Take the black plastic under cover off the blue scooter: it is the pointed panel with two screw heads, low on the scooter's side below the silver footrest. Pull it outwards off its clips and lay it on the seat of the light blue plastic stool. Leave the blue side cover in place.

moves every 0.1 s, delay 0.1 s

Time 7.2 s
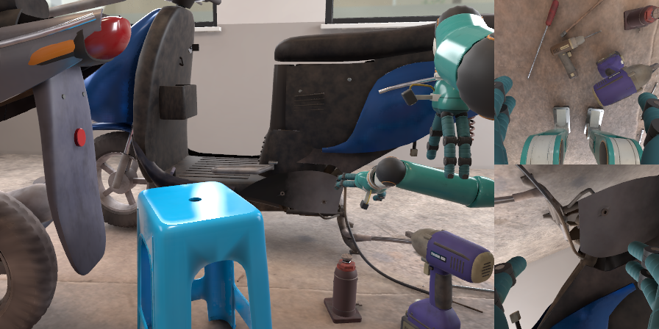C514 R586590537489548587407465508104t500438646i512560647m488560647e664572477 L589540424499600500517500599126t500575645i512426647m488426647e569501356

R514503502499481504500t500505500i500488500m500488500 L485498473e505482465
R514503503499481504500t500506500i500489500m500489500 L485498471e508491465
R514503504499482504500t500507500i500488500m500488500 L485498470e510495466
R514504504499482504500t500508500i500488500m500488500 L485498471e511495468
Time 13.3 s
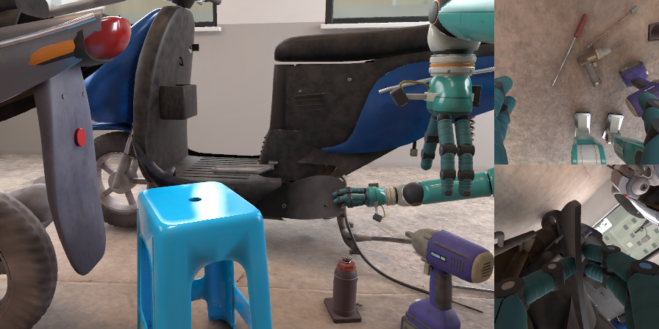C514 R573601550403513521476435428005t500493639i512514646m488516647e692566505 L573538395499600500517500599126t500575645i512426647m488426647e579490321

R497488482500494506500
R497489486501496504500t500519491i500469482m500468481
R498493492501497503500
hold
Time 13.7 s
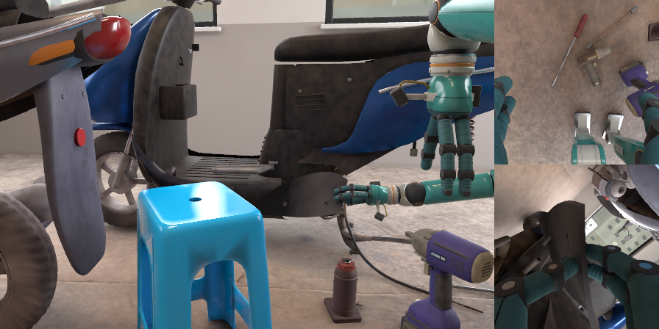C514 R572596542401507513485435426004t500494638i512515646m488516647e693566504 L573538395499600500517500599126t500575645i512426647m488426647e579490321

Rt500519491i500468481m500467480
hold
R500499500
R495495496500500502500t500518492i500468480
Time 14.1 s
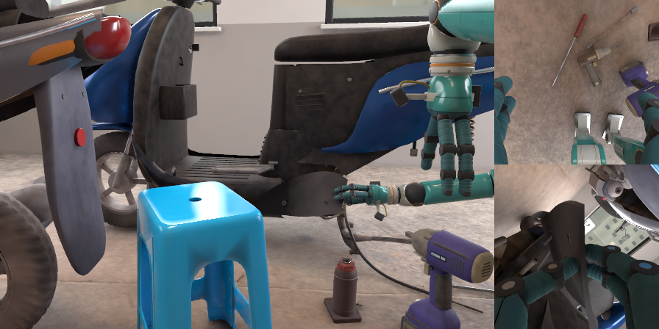C514 R572596542401506512487435426004t500494639i512515646m488516647e693566503 L573538395499600500517500599126t500575645i512426647m488426647e579490321

R489489490499499504500
R483483483498498506500e488505491
R478479479496497508500e485505490
R473474475495495510500e481506490
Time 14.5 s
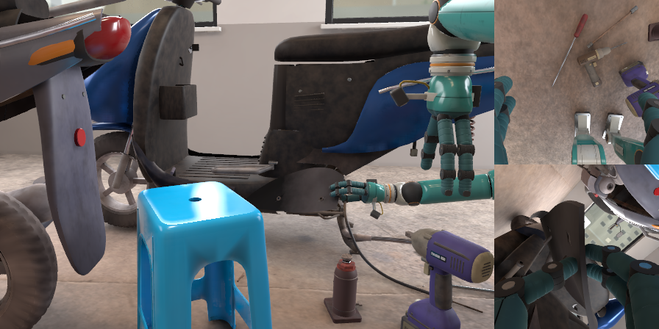C514 R566590537401500511492432427004t500494639i512515646m488515647e690567502 L573538395499600500517500599126t500575645i512426647m488426647e579490321

R471472473494495511500t500517493i500467480e479506490
R471470471493495511500e477505490
R471469470493494511500e476504489
R471469470492494511500i500467479m500467479e475504489
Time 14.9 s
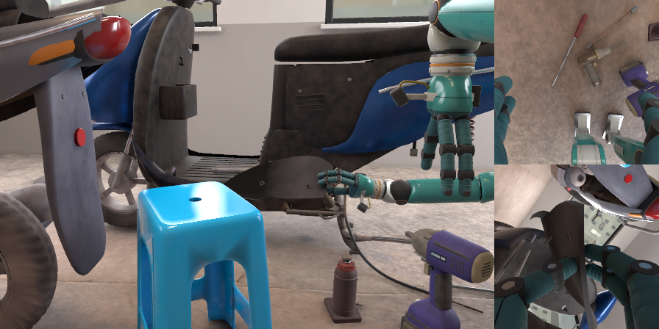C514 R554578525401486504508425434005t500493639i512514646m488515647e681569498 L573538395499600500517500599126t500575645i512426647m488426647e579490321

R472470470491494510500e474503488
R473469470490493510500e473502487
R473469469489493510500
R474471467488493509500t500516494
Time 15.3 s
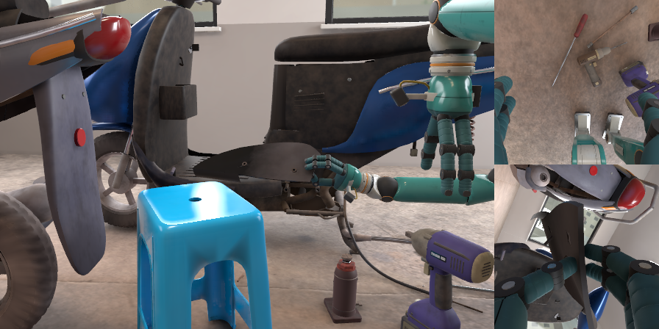C514 R541564512404471497526419447005t500493639i512514646m488515646e670571493 L573538395499600500517500599126t500575645i512426647m488426647e579490321

R474471466487492509500
R475472465487491508500
R476475464487491506500
R477479462486490504500
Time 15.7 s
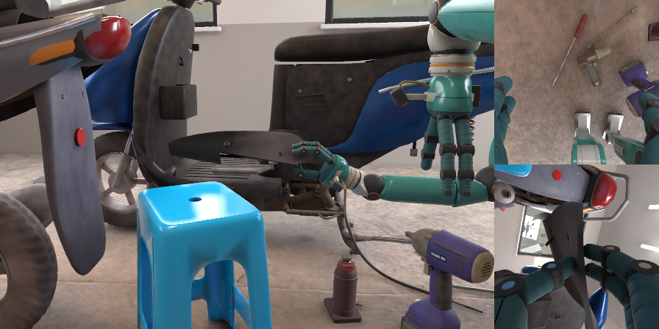C514 R531553499409460494540415464005t500493640i512514646m488515646e658570487 L573538395499600500517500599126t500575645i512426647m488426647e579490321

R477484460486489503500t500516494i500467478m500467478
R477489458487488502500
R478493456489487500500
R478498456490487498500
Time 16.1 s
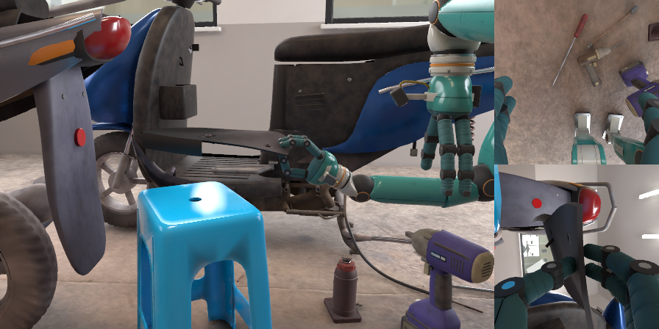C514 R520545479412454487548412492005t500493640i512514646m488515646e647568482 L573538395499600500517500599126t500575645i512426647m488426647e579490321

R478503456492486498500
R479506459494487498500
R482508465495489498500
R486507472497491498500
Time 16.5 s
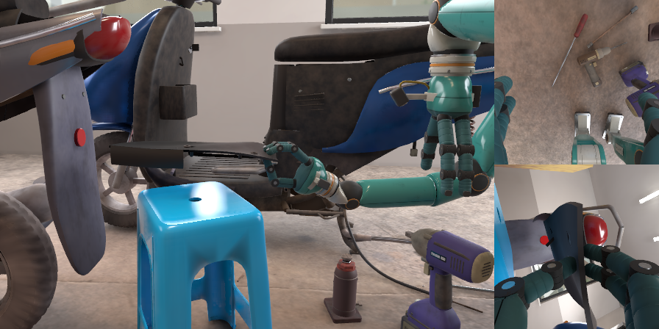C514 R510547461414454476544411511005t500493640i512514646m488515646e636564479 L573538395499600500517500599126t500575645i512426647m488426647e579490321

R489506479499493498500i500466477m500466477
R494503488500496499500
R498501496
hold
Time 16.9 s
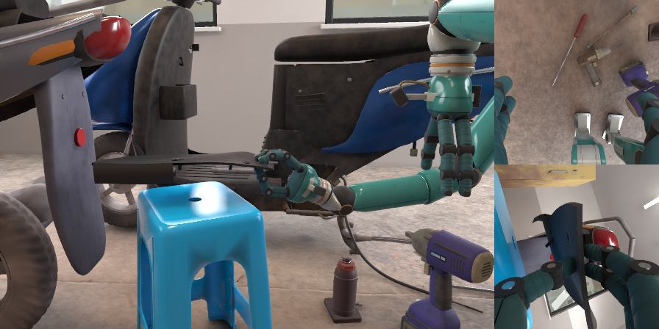C514 R506549453416456469541410517005t500493640i512514646m488515646e629560478 L573538395499600500517500599126t500575645i512426647m488426647e579490321

hold
R500506497500498500500
R500513493500497499500
R500518493500497499500
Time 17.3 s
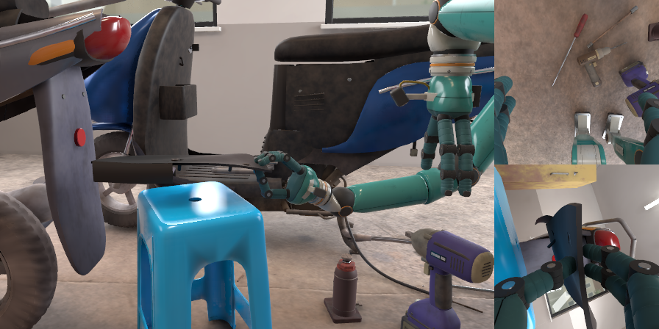C514 R506551452416457468540410518005t500492640i512514646m488515646e628560478 L573538395499600500517500599126t500575645i512426647m488426647e579490321

R501520494500498500500
R500518497500499500500
R500514498500499500500
R500510499
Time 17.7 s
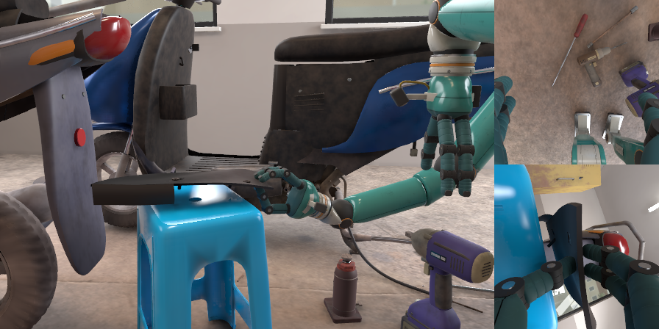C514 R506559450416458466538409519005t500492640i512514646m488515646e625558477 L573538395499600500517500599126t500575645i512426647m488426647e579490321

R500507500
hold
Rt500518493m500467478
hold
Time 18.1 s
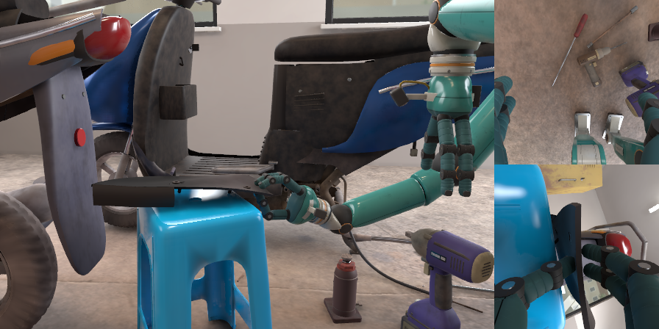C514 R506562450416458465538409519005t500492640i512513646m488514646e624556476 L573538395499600500517500599126t500575645i512426647m488426647e579490321

hold
R501500500500500500500t500510497i500482490m500482491
Rt500500499i500499500m500499500
Rt500499500i500501500m500501500
Rt500497500i500502500m500502500
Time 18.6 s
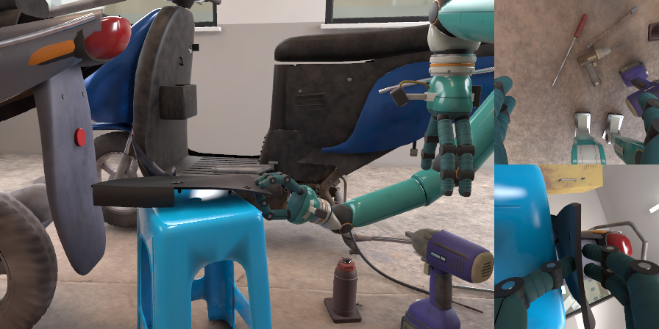C514 R506562450416458465538409518006t500492641i512514646m488516647e624557476 L573538395499600500517500599126t500575645i512426647m488426647e579490321

Rt500496501i500503499m500503499
R500500500t500489502i500509499m500508499
Rt500477504i500517500m500517500
Rt500479504i500517501
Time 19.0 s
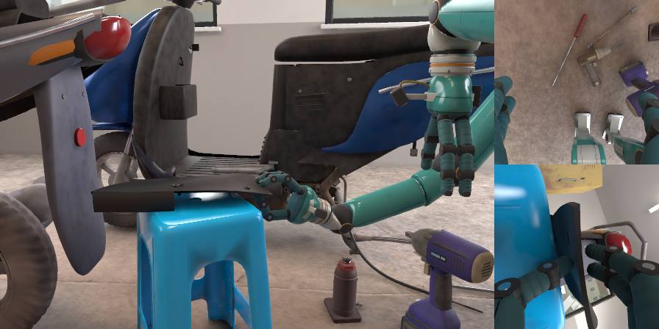C514 R506562450416458465538409518015t500487641i512518646m488520646e624557476 L573538395499600500517500599126t500575645i512426647m488426647e579490321

Rt500484503
hold
hold
Rt500498500
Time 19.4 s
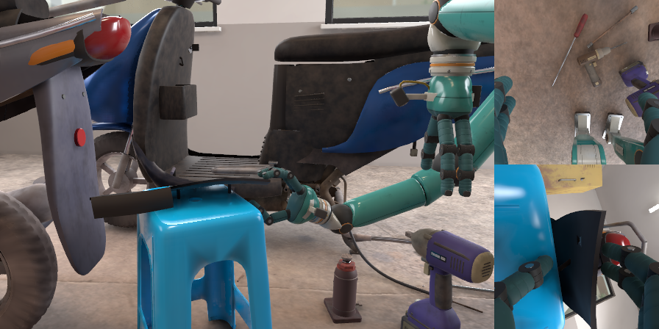C514 R506562450416458465538409519052t500466645i512534647m488534647e624557476 L573538395499600500517500599126t500575645i512426647m488426647e579490321

hold
hold
R503500501500500499500
R509499504501500498500
R517498508502500496500
